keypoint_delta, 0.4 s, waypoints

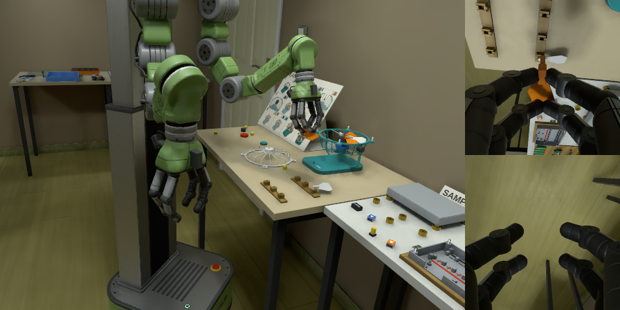R -86 359 628, 0 100 0, 69 0 73, 35, tips 19 -26 146, 18 25 147, -18 25 147, -18 -25 146. L 260 316 1094, 13 95 -28, 89 1 45, 3, tips 18 9 147, 18 -10 147, -18 -5 146, -18 7 146. Base. Camera 516, 2 36 93, 100 -5 0

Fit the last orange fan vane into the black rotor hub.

R497502497501499500501499500t500500500i500500500m500500500r500500500 L497499496497500499505500503t500491496i500514494m500512495r500489495 B508552500
